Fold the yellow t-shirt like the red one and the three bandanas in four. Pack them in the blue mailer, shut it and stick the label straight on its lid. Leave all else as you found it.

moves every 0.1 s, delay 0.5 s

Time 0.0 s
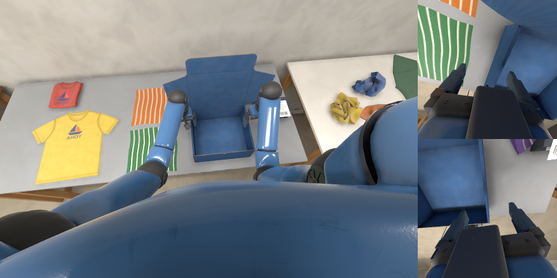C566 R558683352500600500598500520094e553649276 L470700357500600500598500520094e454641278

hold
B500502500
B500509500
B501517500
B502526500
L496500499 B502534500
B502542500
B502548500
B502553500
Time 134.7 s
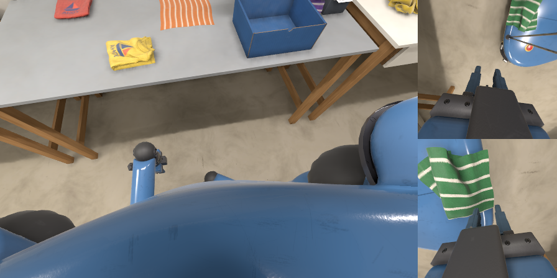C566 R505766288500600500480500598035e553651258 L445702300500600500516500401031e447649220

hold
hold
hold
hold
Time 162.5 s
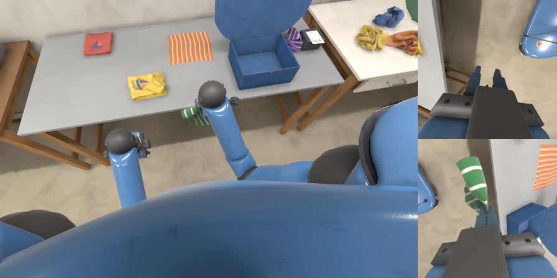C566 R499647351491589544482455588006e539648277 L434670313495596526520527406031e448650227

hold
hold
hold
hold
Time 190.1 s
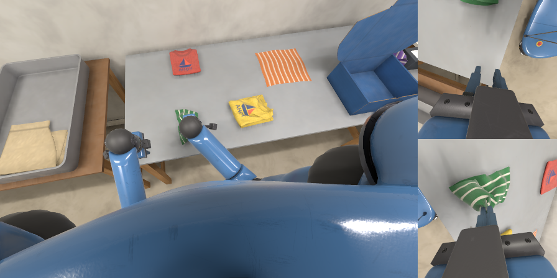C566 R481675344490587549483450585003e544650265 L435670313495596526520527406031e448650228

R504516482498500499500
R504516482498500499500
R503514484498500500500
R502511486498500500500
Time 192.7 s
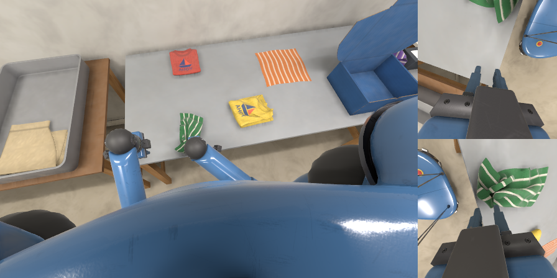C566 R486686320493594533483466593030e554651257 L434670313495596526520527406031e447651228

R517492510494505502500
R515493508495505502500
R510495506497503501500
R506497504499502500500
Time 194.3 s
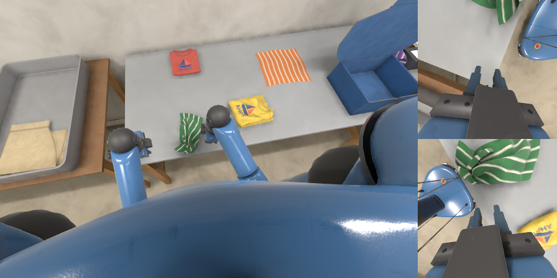C566 R502675328487599512507489599030e550651261 L435670314494597525524526407031e447651229

L511506506497483496500
L511506505497483496500
L512506504497482496500
L512506504497482496500
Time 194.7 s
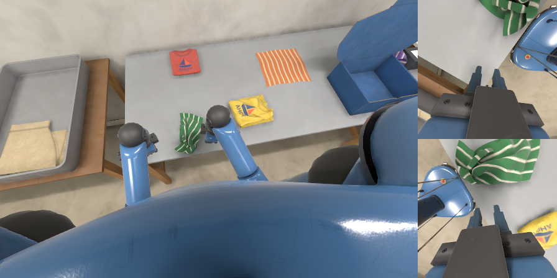C566 R502676328487599512507489599030e550651261 L441674316494598520550520416028e446651233

L511506504498483497500
L511506504498483498500
L511506504498482498500
L511505504498482498500
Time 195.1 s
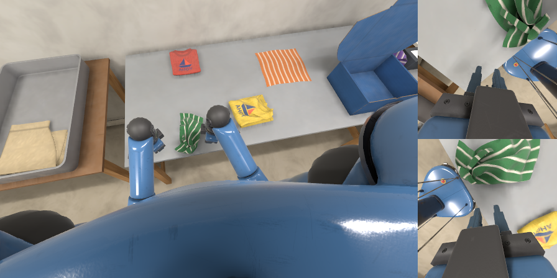C566 R502676328487599512507489599030e550651261 L446677319495599514571513431028e446651238

L511505504498482498500
L511505504498482498500
L511505504498482498500
L511504504498482498500
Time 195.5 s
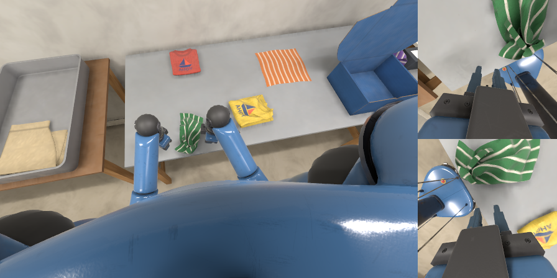C566 R502676328487599512507489599030e550651261 L450679320497600509586508450028e447651242

L511505503498483498500
L509504502498484499500
L508503502499486499500
L506502501499491499500
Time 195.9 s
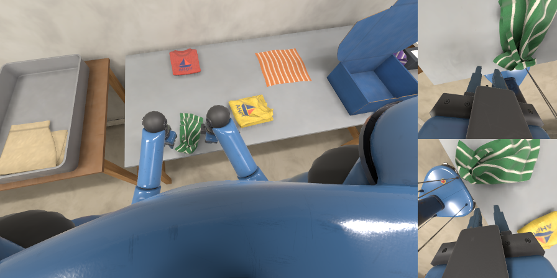C566 R502676328487599512507489599030e550651261 L455682322497600505597504475028e447651245

L503501500499495499500
L501500500
L500500500500499500500
hold
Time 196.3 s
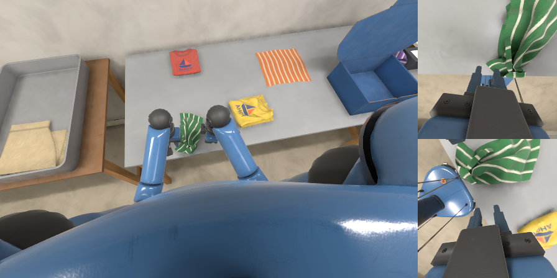C566 R502676328487599512507489599030e550651261 L460684324499600501600501505028e448650248

hold
L500501500500500500497
L501503500
L501506500
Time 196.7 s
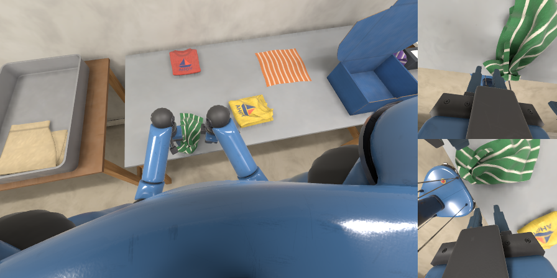C566 R502676328487599512507489599030e550651261 L462685324500600500599500514028e448650249

L501509500
L502512500
L502513499
L502513499
L502513500
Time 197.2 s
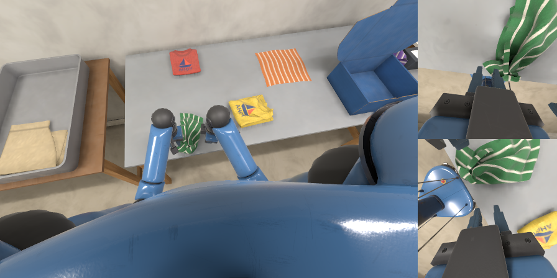C566 R502676328487599512507489599030e550651261 L462686324500600500599500515025e449650249

L502512501
L502510500
L501507500
L501504500
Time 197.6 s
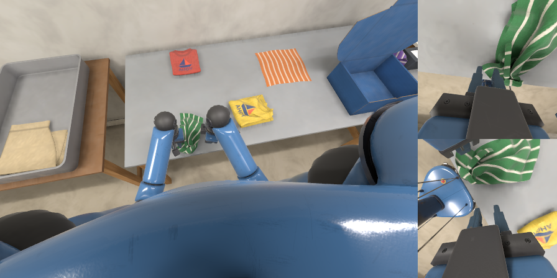C566 R502676328487599512507489599030e550651261 L463691324500600499599500515025e448650248

hold
hold
L500500500
hold
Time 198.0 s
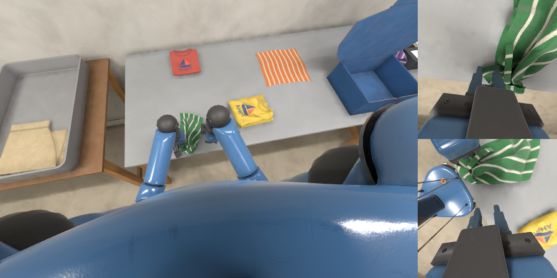C566 R502676328487599512507489599030e550651261 L464697324500600499599500515025e448650247

hold
L500501500
L500502500
L500503500
L500503500
L500503500
hold
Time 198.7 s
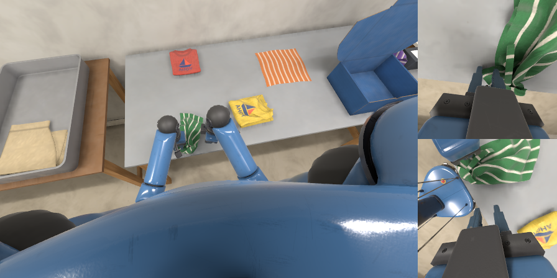C566 R502676328487599512507489599030e550651261 L464697324500600500599500515025e448650247

hold
hold
hold
L500503499500500500497
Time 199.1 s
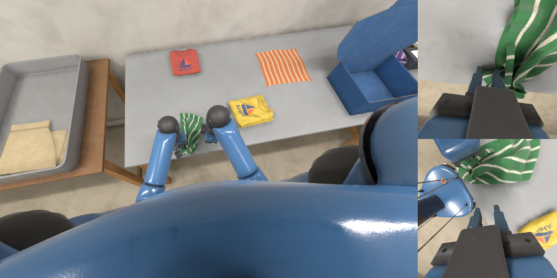C566 R502676328487598512507489599030e550651261 L464698325500600500599500515024e448650247

hold
hold
L500502499499500501496
hold
L499503500499500500497
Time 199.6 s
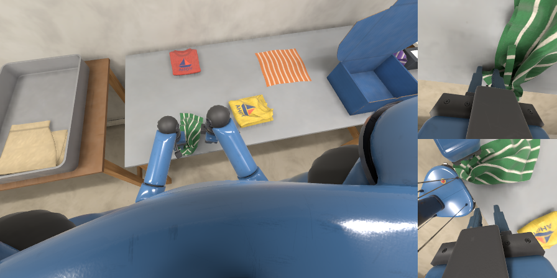C566 R502676328487598512507489599030e550651261 L464698325500600500599500515024e448650247

hold
L499502499500500501497
hold
L499503499499500501497
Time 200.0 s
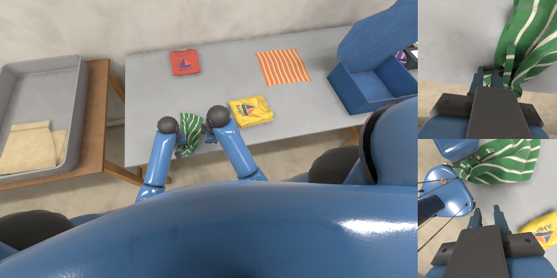C566 R502676328487598512507489599030e550651261 L464698325500600500599500515021e448650247

hold
L499503499500500500497
hold
L499502499499500501497
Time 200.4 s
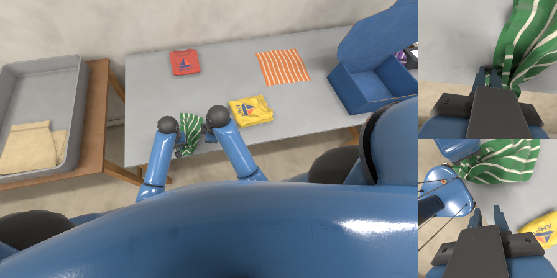C566 R502675328487598512507489599030e550651261 L464698325501600500599499515015e448650247

hold
L499503500
hold
L499503499
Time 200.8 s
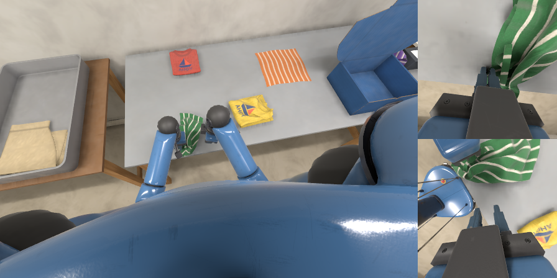C566 R502676328487598512507489599030e550651261 L464698325500600501599499515008e448650247

hold
L499502499
hold
hold
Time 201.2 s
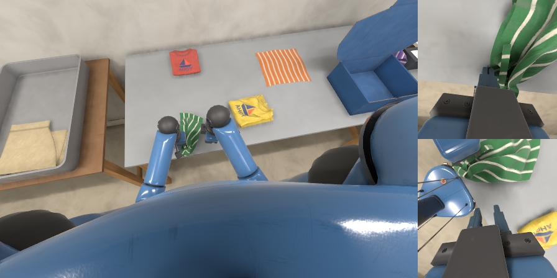C566 R502676328487599512507489599030e550651261 L464698325500600500599500514002e448650247

hold
L499503499
hold
hold
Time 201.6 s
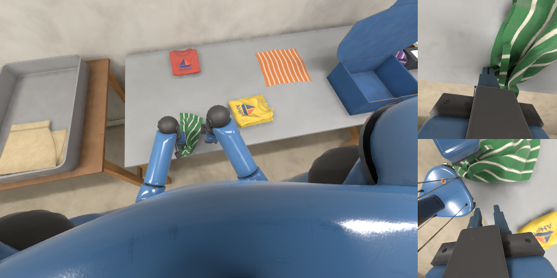C566 R502676328487598512507489599030e550651261 L464698325500600500599500514002e448650247

L499502499
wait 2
L500501500500500498497
L500500500501499496500
L499498499501499492500
L498496499502500488505
L498495500503500487500
L498495500504500487500
L498495499505500488500
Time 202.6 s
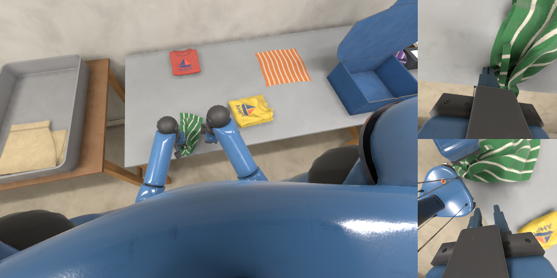C566 R502676328487599512507489599030e550651261 L464698325502600501599498514002e448650247

L497496499505499488500
L497497499506499488500
L497497499506500488500
L496497499506500488500
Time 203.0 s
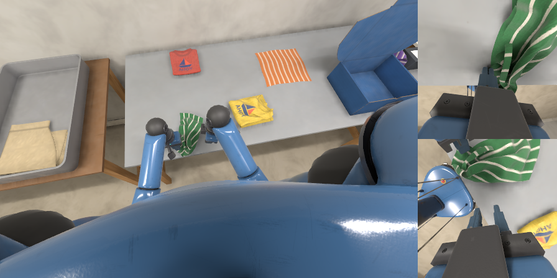C566 R502675328487599512507489599030e550651261 L463697324519598504597480515002e447651243

L495497498505499488500
L496498498504500491500
L498499499503500495500
hold
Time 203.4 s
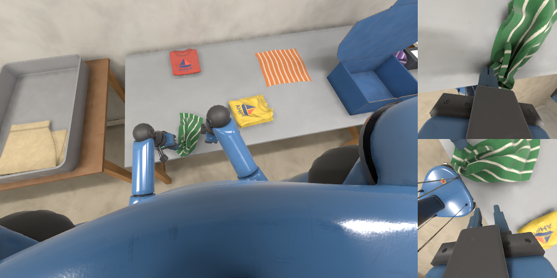C566 R502675328487599512507489599030e550651261 L462695324535593511592464513002e446651238

hold
hold
R499500501500502500506 L500500500500500499500
R497500502499504501500
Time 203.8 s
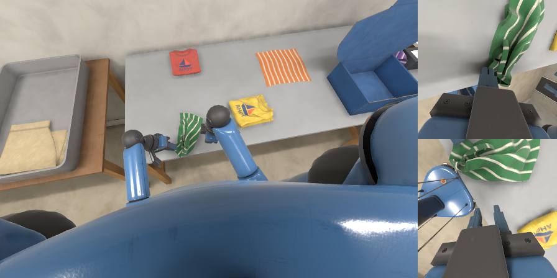C566 R502675328487599512507489599030e550651261 L461694323550585518585448510002e447651234

R495499503498507502500 L499500500501500498500
R493499505497510502500 L499500500501500497500
R491500506496513502500 L499500500501500496500
R490501507496515503500 L499500500502500496500
R490501507496516504500 L499500499502500496500
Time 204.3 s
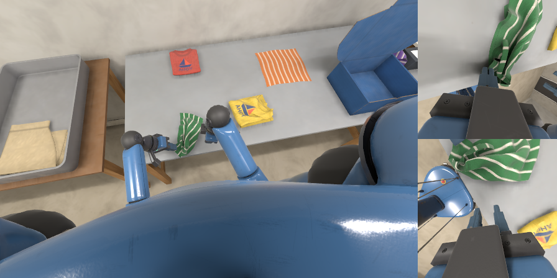C566 R501676328488599512508489599030e550651261 L460694323552583519584446510002e447651234

R490501506496516503500 L500500499501500496500
R489501505496515503500 L500499500501500496500
R488501506496515503500 L499499500502500496500
R489502506496515503500 L499500500502500496500
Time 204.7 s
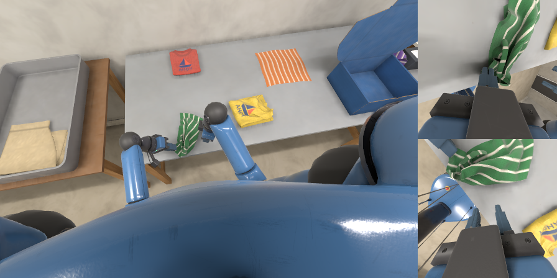C566 R499676330486599509523494597036e548651265 L460694323555581521581442509002e447651234

R489502505496515504500 L500500500502500496500
R489502504496516504500 L500499500502500496500
R489501504496516503500 L500499499501500496500
R488502504495515502500 L500500499501500497500
